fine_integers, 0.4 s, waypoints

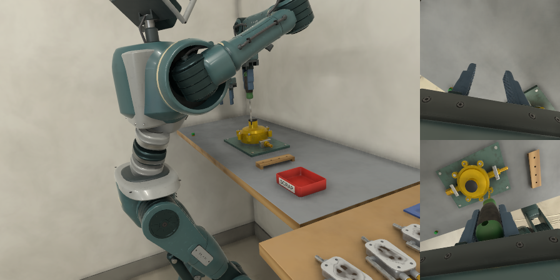R 378 37 248, -2 -1 -100, -24 -97 2, 33. L 483 402 135, 0 0 -100, 50 -87 0, 50. Base. Camera -234 -866 380, 41 87 -29, 88 -45 -11
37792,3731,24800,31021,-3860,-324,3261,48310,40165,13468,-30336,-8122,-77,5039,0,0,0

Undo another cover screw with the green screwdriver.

39339,3628,25230,26336,-17054,-275,0,48293,40169,13452,-30336,-8122,-78,5039,-4,0,0
